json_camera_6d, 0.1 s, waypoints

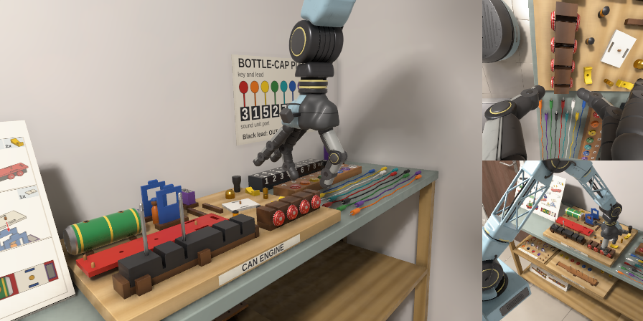R 149 31 720, 0 97 24, -69 -18 70, 60, tips 0 -46 176, 30 125 157, 0 38 178, -30 125 157. Camera 280, -6 -98 -19
{"arm": {"position": [0.149, 0.031, 0.720], "rotation": [-0.724, 0.163, -0.671, -0.690, -0.176, 0.702], "gripper": 0.060, "thumb": [0.000, -0.046, 0.176], "index": [0.030, 0.125, 0.157], "middle": [0.000, 0.038, 0.178], "ring": [-0.030, 0.125, 0.157]}}

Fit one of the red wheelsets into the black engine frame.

{"arm": {"position": [0.149, 0.031, 0.720], "rotation": [-0.717, 0.162, -0.677, -0.697, -0.173, 0.696], "gripper": 0.061, "thumb": [0.000, -0.043, 0.176], "index": [0.030, 0.126, 0.157], "middle": [0.000, 0.041, 0.178], "ring": [-0.030, 0.126, 0.157]}}
